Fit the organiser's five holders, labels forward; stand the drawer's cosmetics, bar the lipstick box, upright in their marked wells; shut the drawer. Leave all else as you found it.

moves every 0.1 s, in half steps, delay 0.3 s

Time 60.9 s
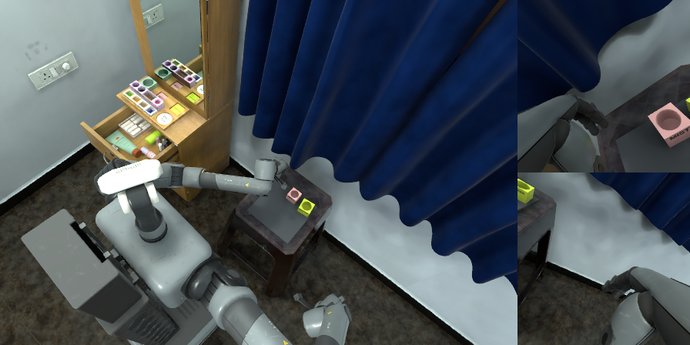C559 R593809299500600500585500553096t517487622i529606623m506607625r482607621e544689244 L556806425500600502443501418064t517494623i527413625m506413625r487460567e451779407

L547512468
L522508482
L506502495
L500500500
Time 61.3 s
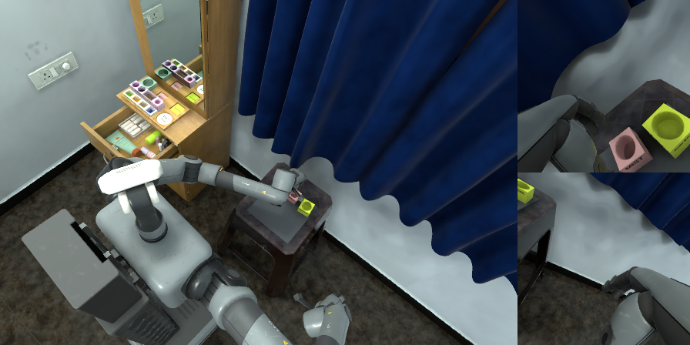C559 R593809299500600500585500553096t517487622i529606623m506607625r482607621e543689244 L573809415498600501437500422064t517494623i527413625m506413625r487460567e468768406

hold
L500502500t500499500
L503512501i500501500m500501500
L503524501499502498500
L503528501
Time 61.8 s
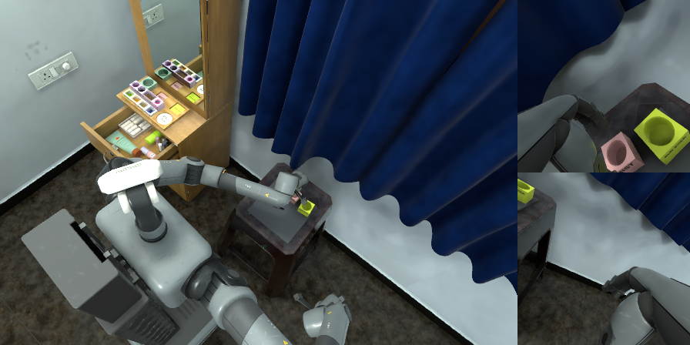C559 R593809299500600500585500553096t517487622i529606623m506607625r482607621e544689244 L574809414499600501437500422064t517494623i527413625m506413625r487460567e469768406

L501528502
L500524500
L498520501
L500510500
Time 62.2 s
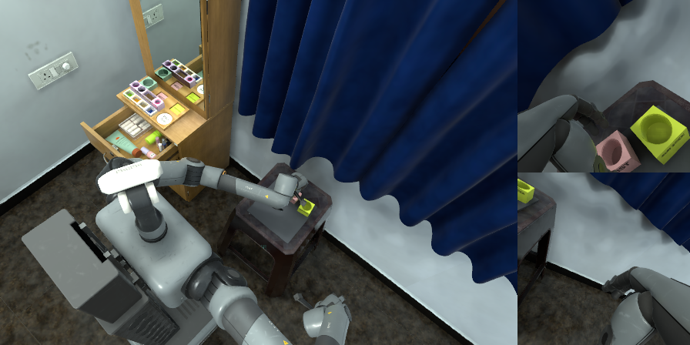C559 R593809299500600500585500553096t517487622i529606623m506607625r482607621e544689244 L575814414500600501437500423063t517493623i527414625m506414625r487460567e468769405

hold
hold
Lt500497500i500502500m500503500
Lt500494500i500504500m500505500
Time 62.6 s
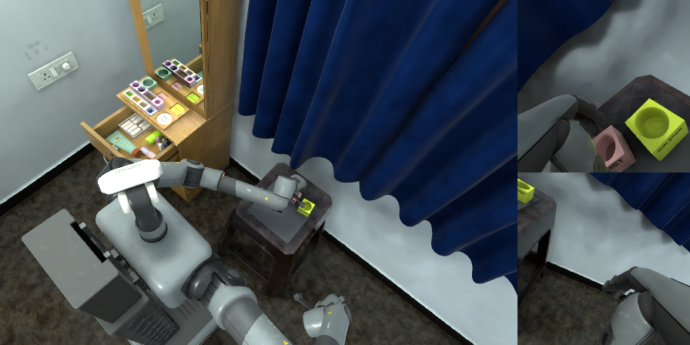C559 R593809299500600500585500553096t517487622i529606623m506607625r482607621e544689244 L574818414500600501437500423063t517493623i527414625m506414625r487460567e468769404

Li500504500m500505500
Lt500495500i500505500m500505500
Lt500496500i500505500m500505500
Lt500496500i500505500m500505500
Lt500496500i500505500m500505500
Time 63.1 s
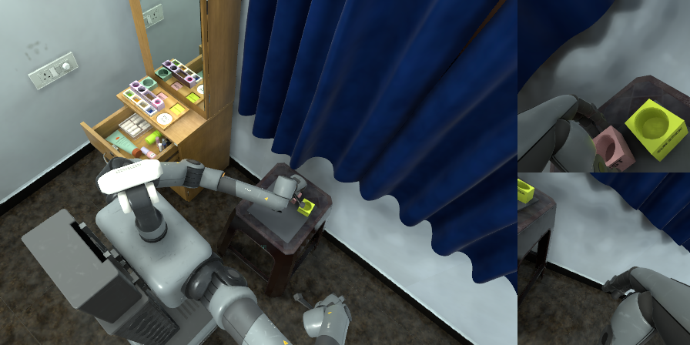C559 R593809299500600500585500553096t517487622i529606623m506607625r482607621e544689244 L574817414500600501437500423053t517488623i527418625m506419625r487460567e468769404

Lt500496500i500505500m500505500
Lt500501500i499506500m500501500
Lt500499500i500501500m500501500
Lt500494499i500502499m500502499r500500499
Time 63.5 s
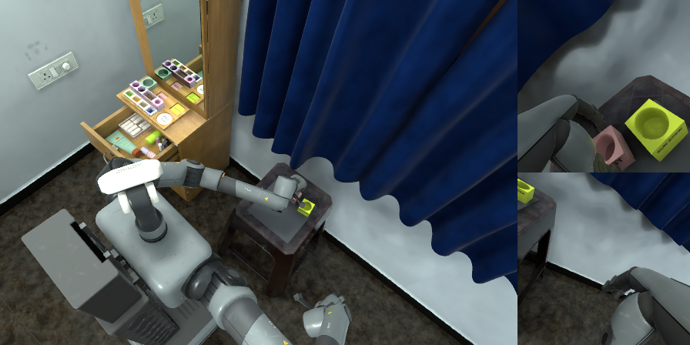C559 R593809299500600500585500553096t517487622i529606623m506607625r482607621e544689244 L574817414500600501437500423044t517484624i526424625m506424625r487460567e468769404

Lt501489499i500503499m500504499r500500497
Lt501488498i500504499m500505498
Li500505500m500506499r500500497
Lr500500497
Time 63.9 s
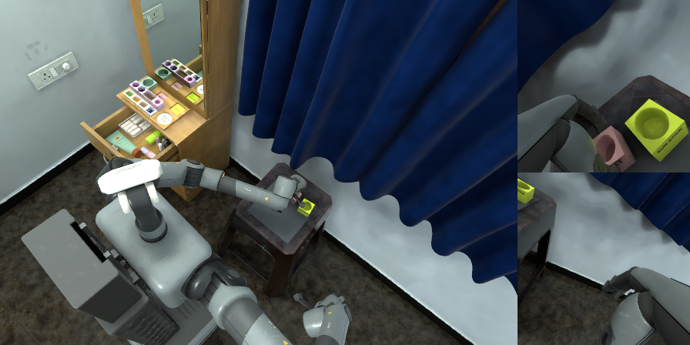C559 R593809299500600500585500553096t517487622i529606623m506607625r482607621e544689244 L574817414500600501437500423043t517484623i526425625m506425625r487460566e468769404

L497496499500506500500t500490499i500506499r500500497
L490492498500514500500r500500497
L478488495500524500500
L465484493500530500500t501489499r500500497
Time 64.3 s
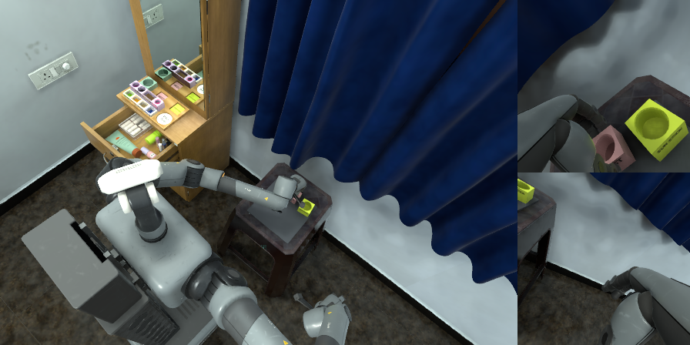C559 R593809299500600500585500553096t517487622i529606623m506607625r482607621e544689244 L574817414500600501435500424042t517483623i526425625m506425625r487460562e468769404

L447482488500534500500
L432484484500538500500e425512546
L425492483500538500500r500499499
L425500483498534501500
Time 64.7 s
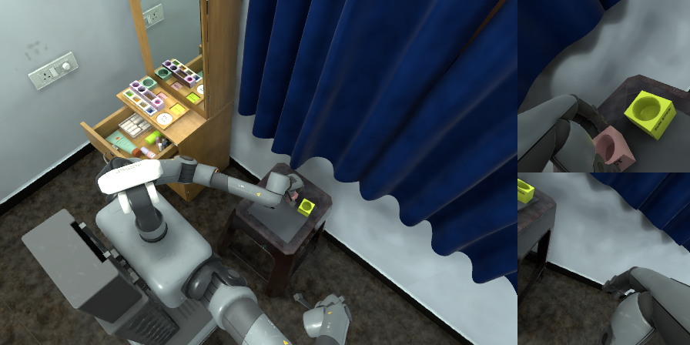C559 R593809299500600500585500553096t517487622i529606623m506607625r482607621e544689244 L567814412500600501421501439042t517484623i526426624m506426625r487460559e458773411

L439504485498526501500
L459508489498518501500r500499499
L481512494
L495514498
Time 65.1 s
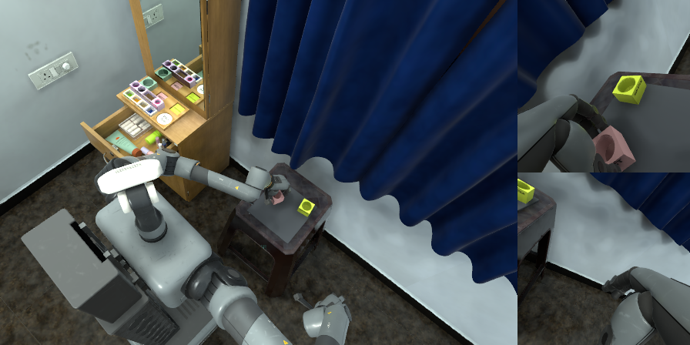C559 R593809299500600500585500553096t517487622i529606623m506607625r482607621e544689244 L553813409500600501409501459042t517484623i526426624m506426625r487459558e444774417

L500516500
L500514500
L500508500500502500500
hold
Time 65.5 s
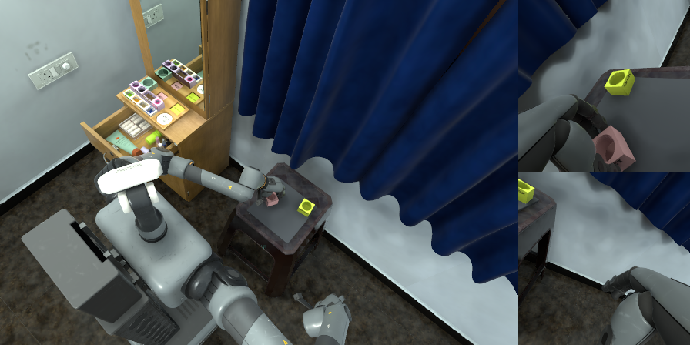C559 R593809299500600500585500553096t517487622i529606623m506607625r482607621e544689244 L549817408500600500407500464042t517484623i526426624m506426625r487458557e438775418

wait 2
Lt501494500i500502500m500503500
Lt500501500i500501500m500501500
Li500499500m500499500
Lt500501500i500498500m500498500
Lt500501500i500497500m500497500
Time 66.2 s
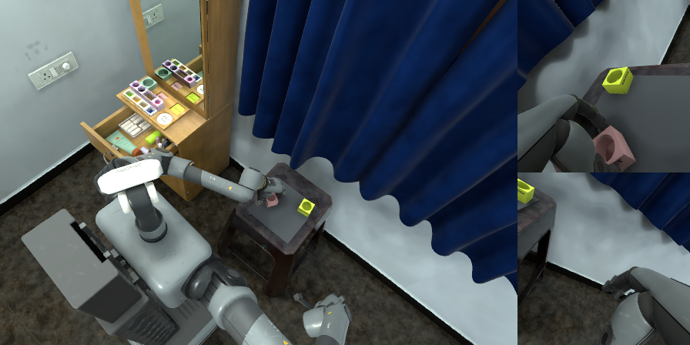C559 R593809299500600500585500553096t517487622i529606623m506607625r482607621e544689244 L549818408500600500406500465044t517485624i526425625m506425625r487458557e438776418

Lt500502500i500497500m500497500
Lt500504500i500495500m500494500r500501504
Lt500503500r500501505
Lt500501500m500497499r500501505
Lr500501506
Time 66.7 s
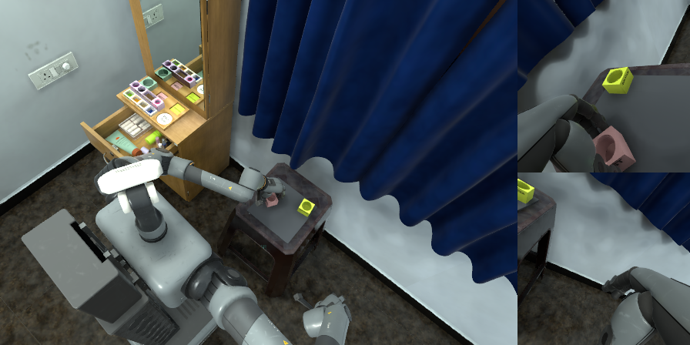C559 R593809299500600500585500553096t517487622i529606623m506607625r482607621e544689244 L549818408500600501406500465047t517486624i526423625m506423625r487458557e438775418

Li500499500
Lr500500504
hold
hold
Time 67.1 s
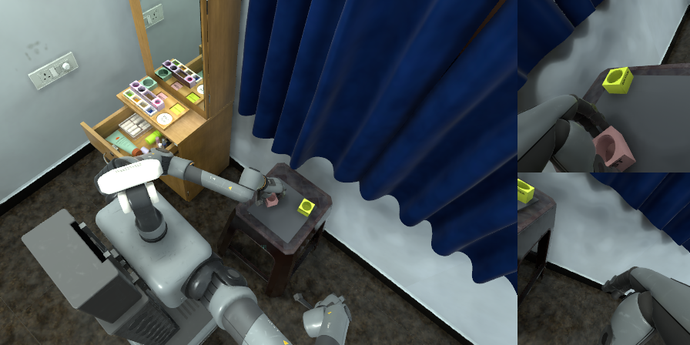C559 R593809299500600500585500553096t517487622i529606623m506607625r482607621e544689244 L549818408500600500406500465054t517489624i527419625m506418624r487460563e438775418

L500484500t500505500i501494500m500494500
L500466500t500507500i501493500m500493500
L508460498503510501500
L519466497506520499500
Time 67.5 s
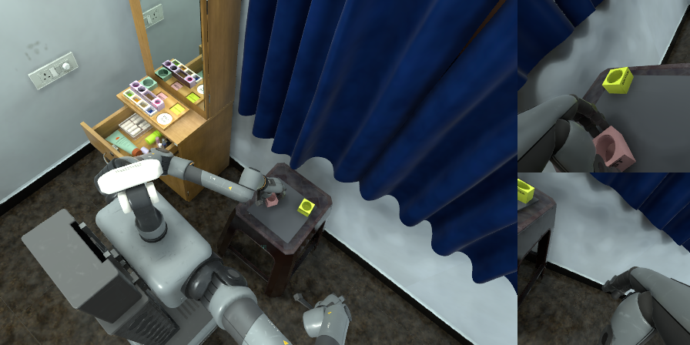C559 R593809299500600500585500553096t517487622i529606623m506607625r482607621e544689244 L549816408500600500406500465056t517489624i527417625m506417624r487460566e438775418

L530476494506528499500
L539486490507532501500
L546492484509534500500
L549496482508534498500
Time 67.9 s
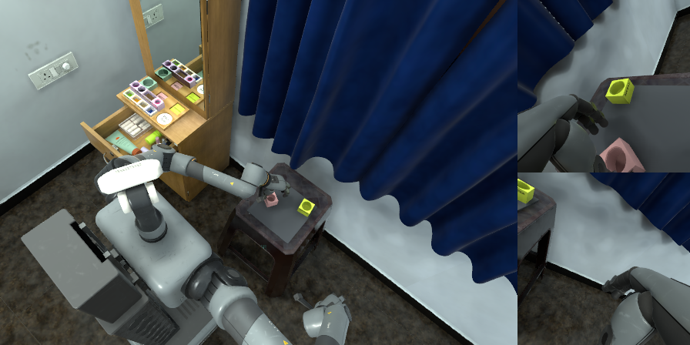C559 R593809299500600500585500553096t517487622i529606623m506607625r482607621e544689244 L553809407500600504403501477067t516495624i527411625m506411624r487460566e442771421

L548498481508534498500e544472503
L548498479508534498500e545470500
L545498478508532498500
L546500475506532499500
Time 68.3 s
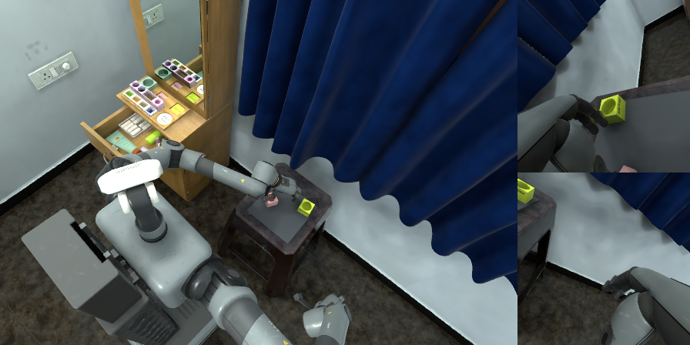C559 R593809299500600500585500553096t517487622i529606623m506607625r482607621e544689244 L564808404502599510400501503068t516495624i527411625m506411624r487460566e451766422

L546506475506534499500
L543510479508534498500
L540514482508532498500
L539516483506528499500
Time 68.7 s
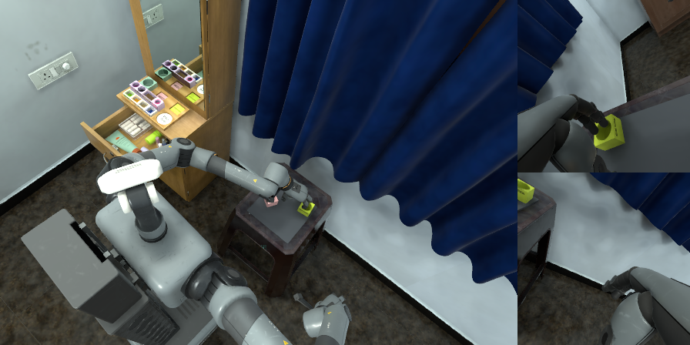C559 R593809299500600500585500553096t517487622i529606623m506607625r482607621e544689243 L573808400505599514403501525068t516495624i527411625m506411624r487460566e459761421

L530512488504524498500
L520508495504518498500
L511504499
hold
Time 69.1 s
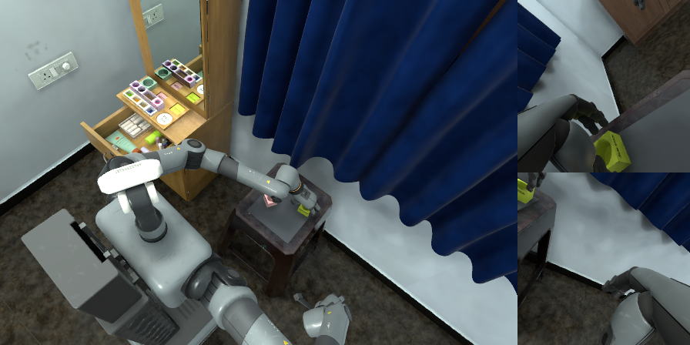C559 R593809299500600500585500553096t517487622i529606623m506607625r482607621e544689243 L582811396508598518412499547068t516495624i527411625m506411624r487460566e469756416

hold
hold
L504510507
L509520513502500499500
L512524514
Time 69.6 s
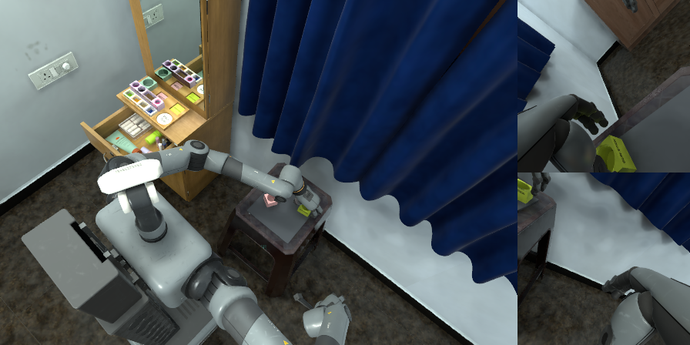C559 R593809299500600500585500553096t517487622i529606623m506607625r482607621e544689244 L584812396510598519414499552068t516495624i527411625m506411624r487460566e472755414

L510520515499500498500
L507518514
L507514510
L504508507
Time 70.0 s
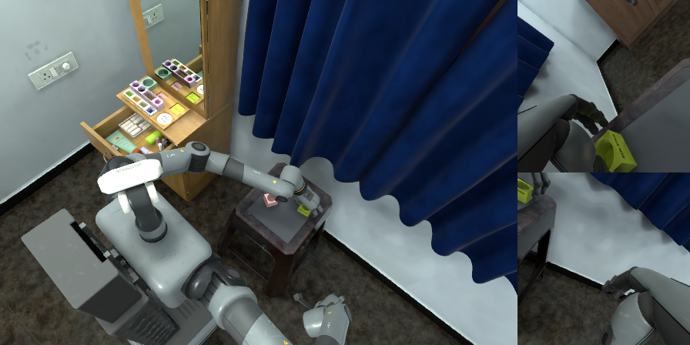C559 R593809299500600500585500553096t517487622i529606623m506607625r482607621e544689244 L586816399510598519414499552068t516495624i527411625m506411624r487460566e473755412

L502502504
hold
hold
Lt500497500i500503500m500503500
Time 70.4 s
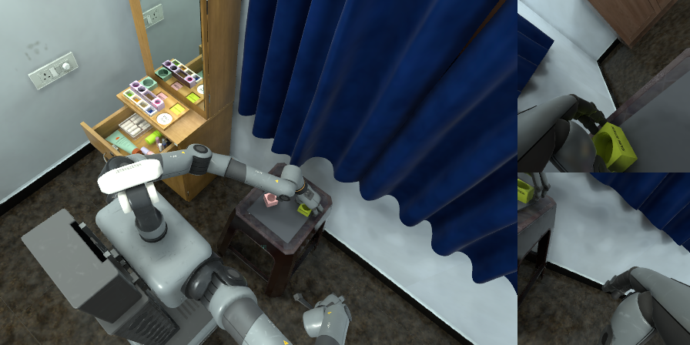C559 R593809299500600500585500553096t517487622i529606623m506607625r482607621e544689244 L587819401511598519414500552068t516495624i527411625m506411624r487460566e474756411

Lt500495500i500505500m500505500
hold
Lt500496500i500505500m500505500
Lt500496500i500505500m500505500
Lt500496500i500505500m500505500
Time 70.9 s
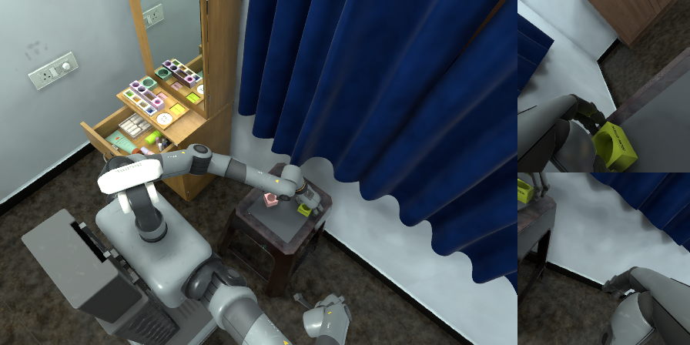C559 R593809299500600500585500553096t517487622i529606623m506607625r482607621e544689244 L587819401511598519414500552061t517492624i527415625m506415624r487460566e474756411

Lt500496500i500505500m500505500
Lt500496500i500505500m500505500
Lt500501500i500505500m500501500
Lt500497500i500501500
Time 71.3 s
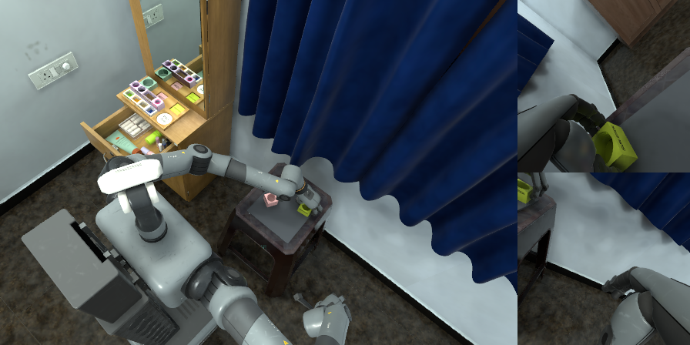C559 R593809299500600500585500553096t517487622i529606623m506607625r482607621e544689244 L587819401511598519414500552051t517488624i526421625m506421624r487460566e474756411

Lt501492500i500501500m500502500r500500498
Lt501487499i500503499m500504499r500500497
Lt501489499
Lt501489499i500506500m500506499r500500497
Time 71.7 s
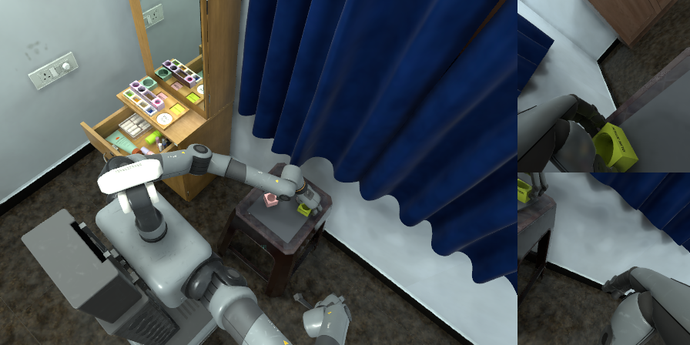C559 R593809299500600500585500553096t517487622i529606623m506607625r482607621e544689244 L587819401511598519414500552049t516488624i526422625m506422624r487460566e474756411

L499498498i499507500r500500497
L492496493
L484490486m500506499r500500497
L471482481
